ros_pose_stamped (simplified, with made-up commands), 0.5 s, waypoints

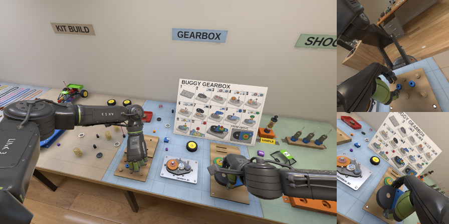R 399 -142 102, -1 0 -100, 100 1 -1, 61, tips 15 8 124, 24 82 125, 7 85 125, -10 42 56, -22 41 51. L 402 220 52, 1 -2 -100, 95 31 0, 24, tips 15 -27 124, 24 -66 125, 6 -66 126, -10 -40 66, -21 -39 60. Base. Camera 106 17 626, 74 16 -65, 21 -98 0
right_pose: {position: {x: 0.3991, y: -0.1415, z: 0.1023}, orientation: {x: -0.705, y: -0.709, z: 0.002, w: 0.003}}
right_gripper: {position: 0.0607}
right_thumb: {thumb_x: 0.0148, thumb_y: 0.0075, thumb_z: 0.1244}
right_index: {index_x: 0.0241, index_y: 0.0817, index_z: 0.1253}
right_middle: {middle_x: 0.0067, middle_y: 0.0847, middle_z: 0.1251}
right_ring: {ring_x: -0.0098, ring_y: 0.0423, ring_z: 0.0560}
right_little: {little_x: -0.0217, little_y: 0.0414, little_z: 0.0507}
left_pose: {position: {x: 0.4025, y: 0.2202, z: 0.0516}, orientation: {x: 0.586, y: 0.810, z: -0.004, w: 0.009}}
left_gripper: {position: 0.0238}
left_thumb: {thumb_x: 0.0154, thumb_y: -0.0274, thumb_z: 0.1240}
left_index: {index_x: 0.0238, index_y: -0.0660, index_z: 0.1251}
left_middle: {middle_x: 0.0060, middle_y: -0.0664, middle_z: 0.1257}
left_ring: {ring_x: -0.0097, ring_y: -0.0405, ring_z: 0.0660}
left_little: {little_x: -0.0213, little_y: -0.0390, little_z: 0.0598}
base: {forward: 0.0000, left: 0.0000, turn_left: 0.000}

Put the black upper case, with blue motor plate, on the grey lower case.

right_pose: {position: {x: 0.4439, y: -0.0123, z: 0.1287}, orientation: {x: -0.711, y: -0.703, z: 0.008, w: -0.003}}
right_gripper: {position: 0.0458}
right_thumb: {thumb_x: 0.0173, thumb_y: 0.0376, thumb_z: 0.1204}
right_index: {index_x: 0.0228, index_y: 0.0662, index_z: 0.1234}
right_middle: {middle_x: 0.0056, middle_y: 0.0690, middle_z: 0.1221}
right_ring: {ring_x: -0.0098, ring_y: 0.0433, ring_z: 0.0560}
right_little: {little_x: -0.0214, little_y: 0.0414, little_z: 0.0506}
left_pose: {position: {x: 0.4025, y: 0.2208, z: 0.0514}, orientation: {x: 0.586, y: 0.810, z: -0.004, w: 0.009}}
left_gripper: {position: 0.0240}
left_thumb: {thumb_x: 0.0155, thumb_y: -0.0271, thumb_z: 0.1240}
left_index: {index_x: 0.0237, index_y: -0.0661, index_z: 0.1250}
left_middle: {middle_x: 0.0059, middle_y: -0.0663, middle_z: 0.1257}
left_ring: {ring_x: -0.0097, ring_y: -0.0405, ring_z: 0.0661}
left_little: {little_x: -0.0211, little_y: -0.0390, little_z: 0.0599}
